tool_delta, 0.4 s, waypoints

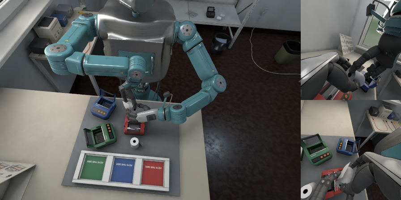R -70 663 382, 20 86 -46, -62 48 63, 34, tips 15 12 125, 16 79 126, 6 43 72. L -58 673 362, -63 46 62, 74 11 67, 35, tips 15 -19 124, 21 -71 126, 4 -69 125. Base. Camera 830, 3 85 52, 100 -4 0

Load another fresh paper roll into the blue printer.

R500500500500500500485t501514499i501485498m500500495 L500500499500500500502t500501500i500499500m500498500 B500500500
